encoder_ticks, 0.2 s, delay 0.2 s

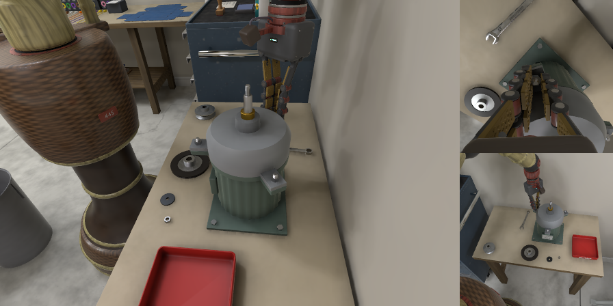R joints -11 34 30 69 -7 48 -55, 696 112 899, 0 -9 -100, 95 -33 3, 12. Torso joints 254. Camera 881 -316 1191, -45 60 -66, 83 55 -6
1918,2433,2389,2837,1974,2591,1422,12,254

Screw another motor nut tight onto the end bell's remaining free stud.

1909,2435,2393,2828,1946,2601,1790,9,254
